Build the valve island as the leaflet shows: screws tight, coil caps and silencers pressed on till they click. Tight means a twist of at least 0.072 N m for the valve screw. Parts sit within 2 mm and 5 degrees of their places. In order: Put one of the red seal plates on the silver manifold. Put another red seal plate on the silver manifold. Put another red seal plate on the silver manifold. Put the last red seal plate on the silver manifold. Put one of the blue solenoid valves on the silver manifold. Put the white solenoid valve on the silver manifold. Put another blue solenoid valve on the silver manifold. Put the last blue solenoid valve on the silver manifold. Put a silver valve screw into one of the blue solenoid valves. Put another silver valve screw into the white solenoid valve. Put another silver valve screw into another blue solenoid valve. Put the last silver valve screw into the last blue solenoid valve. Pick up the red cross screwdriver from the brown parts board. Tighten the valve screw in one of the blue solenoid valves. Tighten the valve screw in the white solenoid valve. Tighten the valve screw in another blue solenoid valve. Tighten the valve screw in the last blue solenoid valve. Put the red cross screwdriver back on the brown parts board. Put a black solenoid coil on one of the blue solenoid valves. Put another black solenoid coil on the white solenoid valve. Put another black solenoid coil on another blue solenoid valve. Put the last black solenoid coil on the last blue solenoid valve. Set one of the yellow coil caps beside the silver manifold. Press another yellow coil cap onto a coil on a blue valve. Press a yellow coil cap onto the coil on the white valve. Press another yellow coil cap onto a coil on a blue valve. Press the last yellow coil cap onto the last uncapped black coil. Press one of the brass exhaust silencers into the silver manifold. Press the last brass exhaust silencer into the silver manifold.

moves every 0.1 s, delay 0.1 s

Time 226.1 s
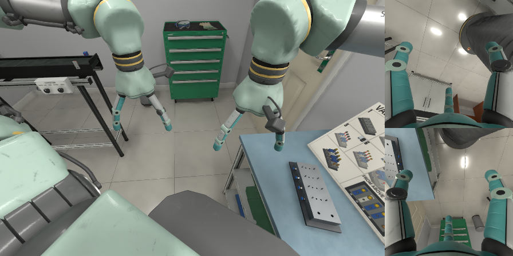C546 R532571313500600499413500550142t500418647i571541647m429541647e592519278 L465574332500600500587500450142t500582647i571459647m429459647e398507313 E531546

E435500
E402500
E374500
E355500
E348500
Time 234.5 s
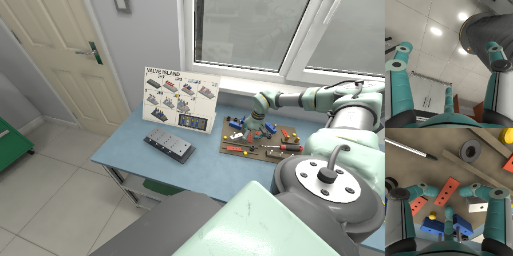C546 R574653381500600500404500526044t500470633i526515633m474515633e606558329 L391574235500600500579500562142t500582647i571459647m429459647e384507165 E462546

hold
Rt500504500i498499500m502499500
Rt500506500i495498500m505498500
hold
Rt500504500i495497500m505497500
Rt500503500i496497500m504497500
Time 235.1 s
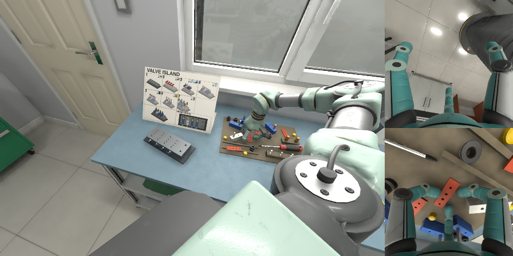C546 R574654380500600500404500526035t500475632i522513633m478513633e606558329 L391574235500600500579500562142t500582647i571459647m429459647e384507165 E462546

Ri496497500m504497500
Rt500503500i495497500m505497500
Rt500499499i499499499m501499499
Rt500501498i497498497m503498497
Rt500503498i497497497m503497497
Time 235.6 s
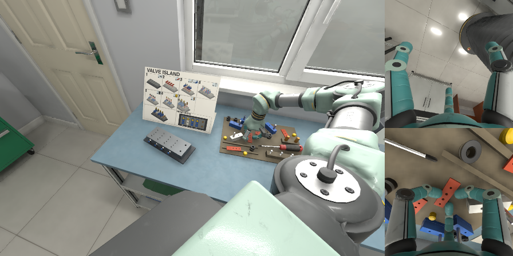C546 R574654381500600500404500526026t500477633i517511633m483511633e606558329 L391574235500600500579500562142t500582647i571459647m429459647e384507165 E462546

R500499499t500505498i497497498m503497498
Ri498497499m502497499
Rt500504498i497497499m503497499
hold
hold
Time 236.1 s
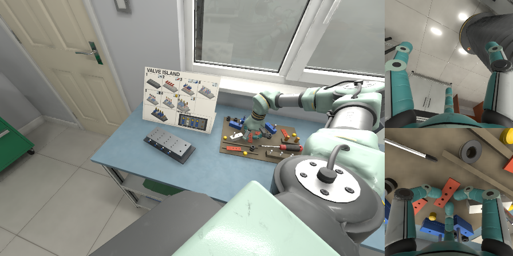C546 R575654381500600500404500526024t500477633i515510632m485510631e606558329 L391574235500600500579500562142t500582647i571459647m429459647e384507165 E462546

hold
R500494499
R500487499
R500476499
R499467498
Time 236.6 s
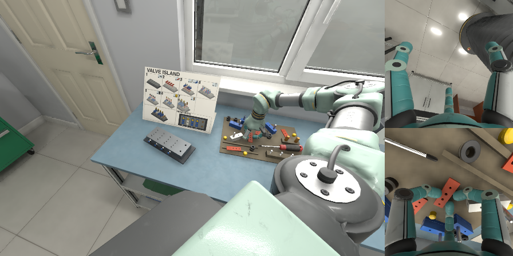C546 R574652381500600500404500526022t500476633i514510631m486510631e607558328 L391574235500600500579500562142t500582647i571459647m429459647e384507165 E462546

R493460496500496500500
R484459493500490500500
R468468487500478500500
R453479482500468500500
R443488479500461499500
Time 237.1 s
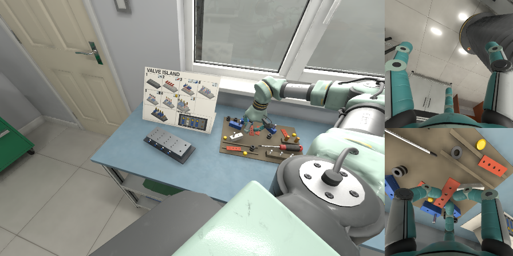C546 R569637379500600500401500515021t500476633i513510631m487510631e610555325 L391574235500600500579500562142t500582647i571459647m429459647e384507165 E462546

R440492479500459499500
R439493481499458500500
R439494484499458500500
R438495488500458500500e463501533
R437497492500458500500
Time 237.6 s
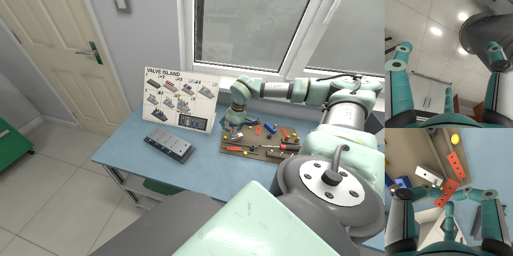C546 R543633370500600500412500453021t500476633i513510631m487510631e601557334 L391574235500600500579500562142t500582647i571459647m429459647e384507165 E462546

R437498498500458501500
R437500502500458501500
R437501506500458501500
R437502508500458500500t500504499i498498499m502498499
R438502509500459500500
